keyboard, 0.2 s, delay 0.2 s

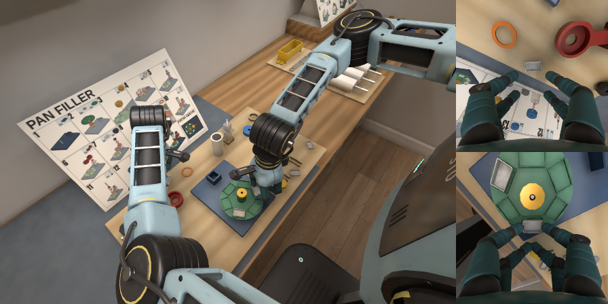R 78 546 295, 2 100 2, -33 -1 94, 26, tips 19 -20 131, 19 22 131, -19 5 132, -19 -7 131. L -223 552 353, -19 98 3, -19 -1 -98, 40, tips 18 28 131, 19 -28 131, -19 -28 131, -19 28 131. Base. Camera 608, -3 79 61, 100 3 0

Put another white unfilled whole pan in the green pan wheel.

R> a1 f2 s1 i1 l1 x14
